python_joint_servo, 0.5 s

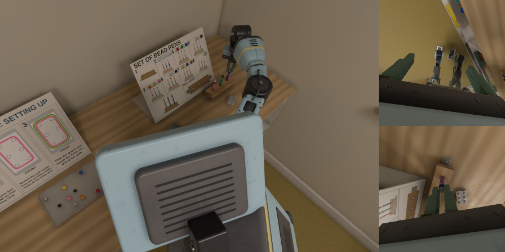R joints 111 121 -79 44 -85 95 -153, -14 -856 900, 1 0 -100, -97 23 -1, 11. L joints 152 38 -78 124 125 -100 92, 340 135 1044, 0 0 -100, 0 -100 0, 110. Torso joints 309. Base. Camera 217 66 1741, -4 -55 -83, -100 -5 8
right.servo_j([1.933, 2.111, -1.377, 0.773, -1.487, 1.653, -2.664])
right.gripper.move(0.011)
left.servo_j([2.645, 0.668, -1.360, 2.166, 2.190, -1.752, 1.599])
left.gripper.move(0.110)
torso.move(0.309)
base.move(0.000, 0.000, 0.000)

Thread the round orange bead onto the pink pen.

right.servo_j([1.948, 2.112, -1.400, 0.775, -1.484, 1.642, -2.663])
right.gripper.move(0.021)
